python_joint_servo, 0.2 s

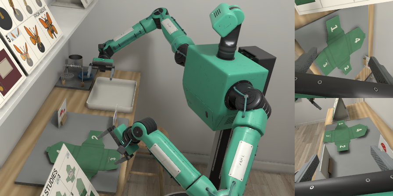R joints 25 104 -57 99 3 60 -117, 448 -504 1044, 41 84 -35, 90 -44 0, 110. L joints 46 37 -48 119 -124 73 97, 579 78 1013, 43 -52 -74, 41 -61 67, 110. Torso joints 677. Base. Camera 943 1089 1840, -39 -79 -48, -91 39 10
right.servo_j([0.432, 1.816, -0.991, 1.736, 0.051, 1.045, -2.038])
right.gripper.move(0.110)
left.servo_j([0.809, 0.654, -0.832, 2.072, -2.168, 1.273, 1.700])
left.gripper.move(0.110)
torso.move(0.677)
base.move(0.000, 0.000, 0.000)

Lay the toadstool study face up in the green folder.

left.servo_j([0.877, 0.622, -0.937, 2.049, -2.196, 1.262, 1.812])
